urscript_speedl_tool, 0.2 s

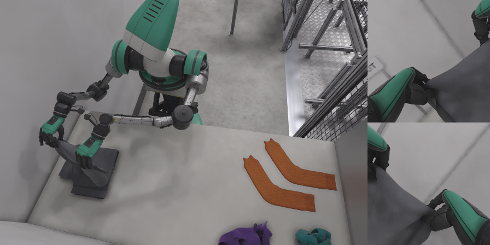R -664 842 384, -19 84 -51, -33 -54 -77, 2, tips 17 35 124, 22 52 126, 9 52 126, -12 47 122, -27 86 110. L -501 845 289, -27 84 -47, 43 54 72, 0, tips 22 -45 123, 23 -62 128, 2 -54 126, -13 -48 121, -28 -49 109. Base. Camera 1950, -7 87 49, 100 8 0

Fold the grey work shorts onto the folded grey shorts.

speedl(in_tool([-0.011, 0.126, 0.089, -0.11, 0.15, -0.22]), a=5) # right
rq_move(254) # right
set_thumb([0.000, 0.000, 0.000]) # right
set_index([0.000, 0.000, 0.000]) # right
set_middle([0.000, 0.000, 0.000]) # right
set_ring([0.000, 0.000, 0.000]) # right
set_little([0.000, 0.000, 0.000]) # right
speedl(in_tool([-0.011, -0.076, 0.056, 0.08, -0.13, -0.17]), a=5) # left
rq_move(255) # left
set_thumb([0.000, 0.000, 0.000]) # left
set_index([0.000, 0.000, 0.000]) # left
set_middle([0.000, 0.000, 0.000]) # left
set_ring([0.000, 0.000, 0.000]) # left
set_little([0.000, 0.000, 0.000]) # left
set_base([0.000, 0.000, 0.00])
